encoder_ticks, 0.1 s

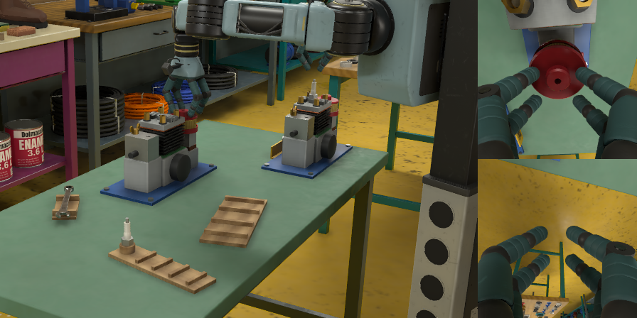R joints 96 43 -97 92 78 -92 17, 548 -247 220, 16 -25 -96, 84 54 0, 19, tips 19 -18 131, 19 17 131, -19 17 131, -19 -17 131. L joints 93 38 -103 76 -85 80 51, 562 223 159, -1 0 -100, 97 24 -1, 37, tips 19 27 131, 19 -27 131, -19 -26 131, -19 27 132. Torso joints 717. Base. Camera -837 1414 648, 67 -67 -32, -69 -72 3
3139,2538,948,3100,2931,1000,2237,19,19,-18,131,19,17,131,-19,17,131,-19,-17,131,3106,2477,877,2908,1085,2959,2627,37,19,27,131,19,-27,131,-19,-26,131,-19,27,132,717,0,0,2048

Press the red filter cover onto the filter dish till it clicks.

3139,2538,948,3099,2931,1000,2236,18,19,-18,131,19,17,131,-19,17,131,-19,-17,131,3103,2466,877,2904,1082,2954,2634,38,19,28,131,19,-26,131,-19,-26,131,-19,26,132,717,0,0,2048
